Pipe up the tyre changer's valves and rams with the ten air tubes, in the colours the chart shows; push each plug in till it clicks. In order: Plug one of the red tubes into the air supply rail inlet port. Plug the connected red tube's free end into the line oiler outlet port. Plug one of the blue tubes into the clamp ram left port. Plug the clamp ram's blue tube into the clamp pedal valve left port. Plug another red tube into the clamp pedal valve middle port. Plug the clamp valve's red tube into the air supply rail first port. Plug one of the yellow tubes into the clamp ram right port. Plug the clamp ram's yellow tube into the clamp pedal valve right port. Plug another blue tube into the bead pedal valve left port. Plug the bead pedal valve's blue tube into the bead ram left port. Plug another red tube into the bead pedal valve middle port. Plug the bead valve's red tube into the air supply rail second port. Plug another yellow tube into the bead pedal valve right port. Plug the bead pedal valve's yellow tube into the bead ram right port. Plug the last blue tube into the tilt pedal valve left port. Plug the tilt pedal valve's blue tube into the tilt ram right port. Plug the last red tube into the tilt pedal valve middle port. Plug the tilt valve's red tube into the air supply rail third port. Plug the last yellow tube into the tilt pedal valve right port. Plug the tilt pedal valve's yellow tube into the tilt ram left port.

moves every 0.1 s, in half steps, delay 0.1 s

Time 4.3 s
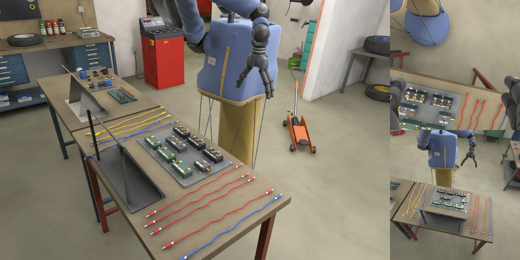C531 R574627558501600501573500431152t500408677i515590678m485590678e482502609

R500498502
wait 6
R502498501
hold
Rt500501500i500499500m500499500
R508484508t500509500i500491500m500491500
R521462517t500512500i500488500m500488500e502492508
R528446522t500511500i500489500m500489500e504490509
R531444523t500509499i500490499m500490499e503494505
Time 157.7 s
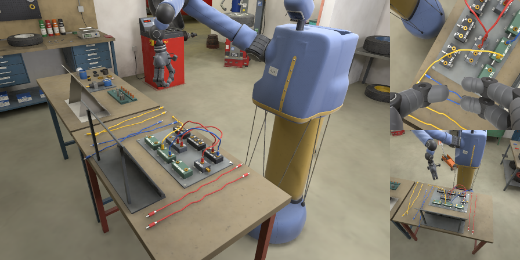C531 R467633585515599498455505411016t500480658i515518660m485519660e483534692

B451486499
B460488499
B471492500
B483496500
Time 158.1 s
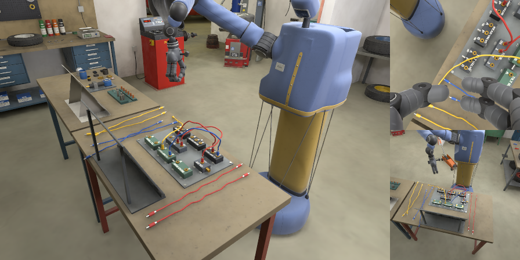C531 R480633603515599498455505411016t500480658i515518660m485519660e496534710

hold
hold
hold
hold
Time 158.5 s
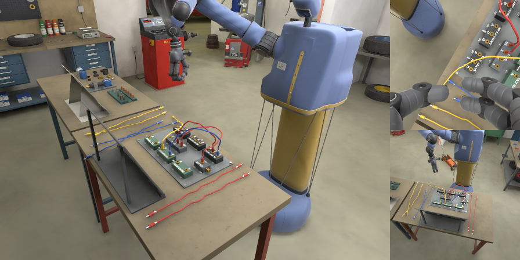C531 R482633606515599498454505411016t500480658i515518660m485519660e499535713

hold
hold
hold
hold
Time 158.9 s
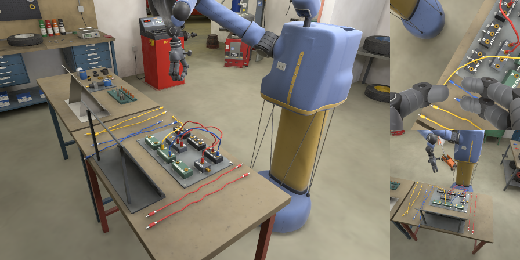C531 R483633607515599498454505411016t500480658i515518660m485519660e499534714

hold
hold
R495506520503514503500e506496515
R483518539504528507500e512492530
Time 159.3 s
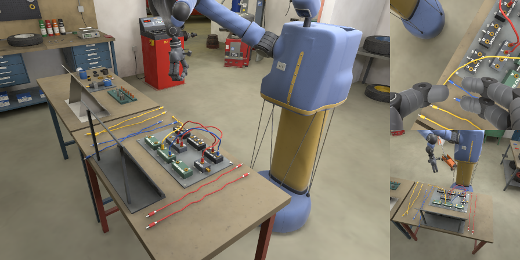C531 R483633606515599498455505411016t500480658i515518660m485519660e499534713

R473532556504542509500e507510546
R466546568507550511500e499534554
R462566571507554511500e492552558
R465580566505552511500e489560554
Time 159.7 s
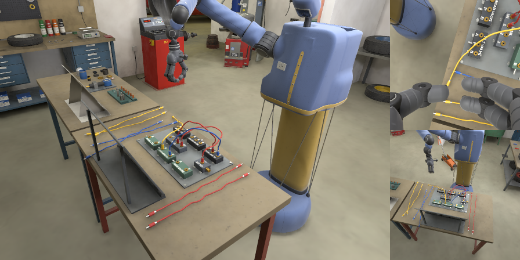C531 R478639616509600498434505425016t500480658i515518660m485519660e501536722

R472594554502546510500e488560544
R482602542502536508500e485558531
R490598525501524506500e483554515
R495590514501514504500e481552507
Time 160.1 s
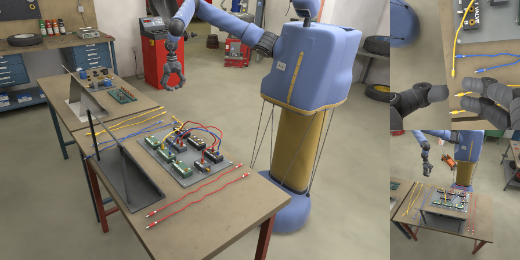C531 R470661630502600500410502456016t500480658i515518660m485519660e498548731

R499574504501508504500e480554503
R502556501499504502500e486542501
R502530501e495522503
R504506501e498510500
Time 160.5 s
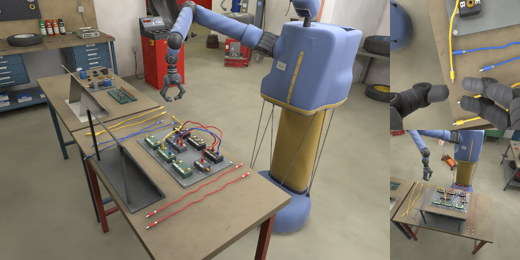C531 R468676632500600501407500462016t500480658i515518660m485519660e494557732

Re499506502
hold
R504502499t500498500i500502500m500502500
R507530494497504505500
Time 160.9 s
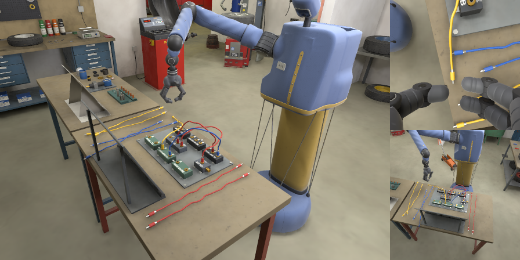C531 R469679632500600500407500463016t500480658i515518660m485519660e494558732

R512560491496508509500e488544503
R516582490494510510500e485560506
R516586488492508510500
R514576490494506510500e486568510
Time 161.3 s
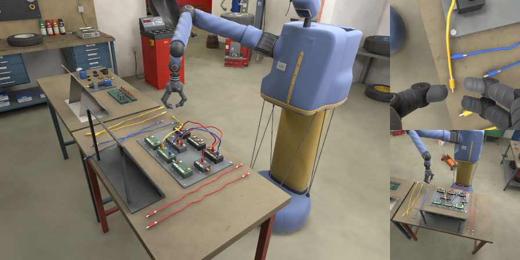C531 R470688631496600498406496466019t500478658i515520660m485520660e492565732

R511564493496506507500e489574513
R507548496495504505500e494568516
R504536499e496560517
R504526499e497542513
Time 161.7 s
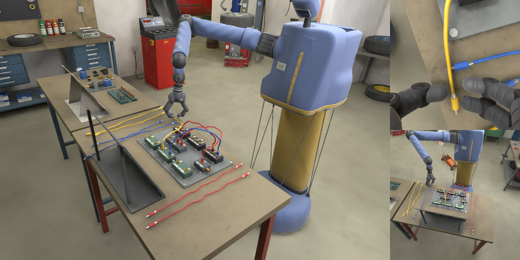C531 R472706629490599495405489471020t500478658i515520660m485520660e489579733

R504522499e498522500
Re500508498
R502500500
Rt500500501
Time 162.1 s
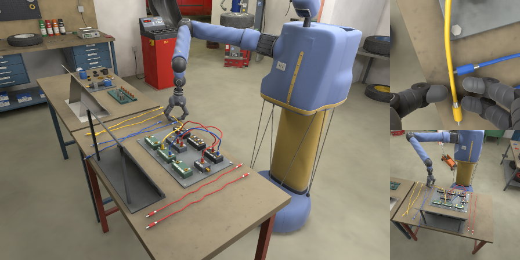C531 R472710629489599494405488471019t500478658i515520660m485520660e489584733

hold
Rt500504501i500496500m500496500
Rt500505501i500495500m500495500
Ri500495500m500495500
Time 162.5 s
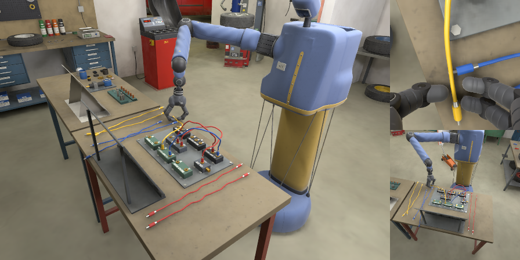C531 R472710629489599494405488471016t500480658i515519660m485519660e489584733

Rt500503500i500495500m500495500
Rt500503500i500495500m500495500
Rt500503500i500495500m500501500
Rt500503500i500495500m500502500
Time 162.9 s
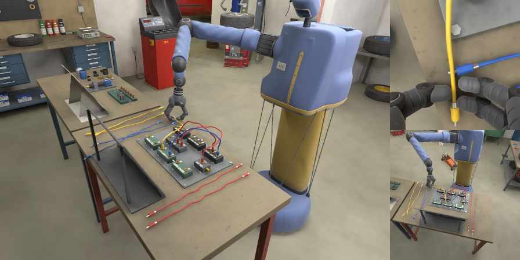C531 R472710629489599494405488471006t500485658i515513660m485514660e489584733

Rt500504500i500495500m500502500
Rt500504500i500495500
Rt500504500i500494500
Rt500500499i500498499
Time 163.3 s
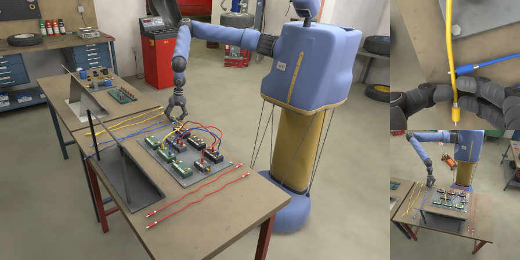C531 R472710629489599494405488471003t500487659i515510661m485516660e489584733

Rt500508495i500492495m500493497
Rt500515490i500487491m500486493
Rt500521485i500482488m500482490
Rt500519487
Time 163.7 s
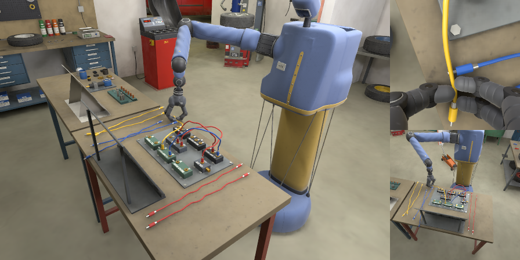C531 R472711629489599494405488471000t500489658i515508660m485511659e489584733

Ri500483490m500487493
hold
Ri500482490
hold
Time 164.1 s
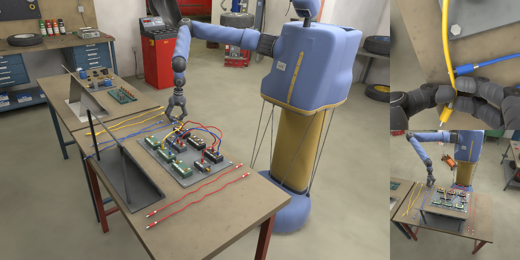C531 R472711629489599494405488471000t500490658i515508660m485508658e489584733

hold
R504492499t500519487
R504482499
R502470501
R502454501
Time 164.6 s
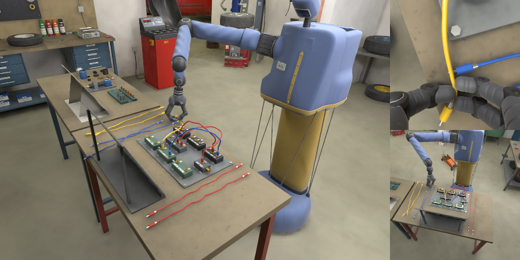C531 R472709629489599494405488471000t500490658i515508660m485508658e489584734

R504446499
R504462499
hold
hold
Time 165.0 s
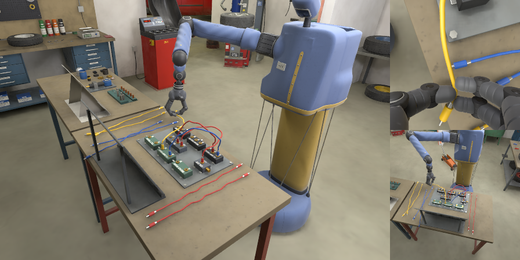C531 R472701629489599494405488471000t500490658i515508660m485508658e490581736

hold
hold
hold
R511468487491500504500
